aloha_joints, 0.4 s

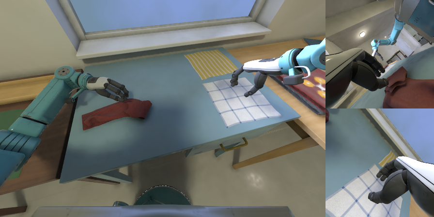R joints 69 70 -40 121 75 -74 20, 517 -295 904, 0 0 -100, 91 42 0, 46, tips 15 17 124, 21 77 125, 4 78 125. L joints 55 38 -31 74 131 -89 -82, 512 164 853, -14 -71 -69, 13 68 -73, 17, tips 15 -31 124, 22 -63 125, 4 -62 126. Torso joints 169. Base. Head 0 54. Camera 204 0 1210, 58 0 -81, 0 -100 0
[0.967, 0.656, -0.538, 1.298, 2.283, -1.551, -1.427, 0.17, 0.015, -0.031, 0.124, 0.022, -0.063, 0.125, 0.004, -0.062, 0.126, 1.199, 1.226, -0.703, 2.110, 1.306, -1.292, 0.348, 0.48, 0.015, 0.017, 0.124, 0.021, 0.077, 0.125, 0.004, 0.078, 0.125, 0.169, 0.000, 0.000, 0.000, -0.001, 0.949]

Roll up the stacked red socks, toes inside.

[1.049, 0.738, -0.654, 1.585, 2.090, -1.360, -1.157, 0.25, 0.015, -0.027, 0.124, 0.022, -0.066, 0.125, 0.004, -0.066, 0.126, 1.202, 1.227, -0.702, 2.111, 1.308, -1.295, 0.348, 0.48, 0.015, 0.016, 0.124, 0.021, 0.077, 0.125, 0.004, 0.078, 0.125, 0.168, 0.000, 0.000, 0.000, 0.001, 0.948]
